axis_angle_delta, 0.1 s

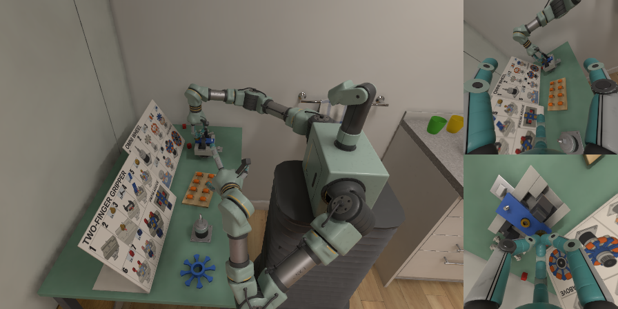R 589 -431 920, 0 0 -100, 97 24 0, 0, tips 0 -8 145, 8 3 145, -6 4 145. L 416 34 1121, 23 -95 -23, -97 -20 -14, 142, tips 0 82 147, 71 -41 147, -71 -41 147. Base. Camera 360 703 1711, 3 -78 -62, -100 -6 3

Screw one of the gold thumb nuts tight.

right position: 0.0 0.1 -0.6; rotation: 0.02 0.00 -1.00 19.2; gripper: 0.0; thumb: 0.0 0.0 0.0; index: -0.1 0.0 0.0; middle: 0.0 -0.1 0.0
left position: 0.0 0.0 0.0; rotation: 0.63 0.78 0.04 0.1
base: 0.0 0.0 0.0
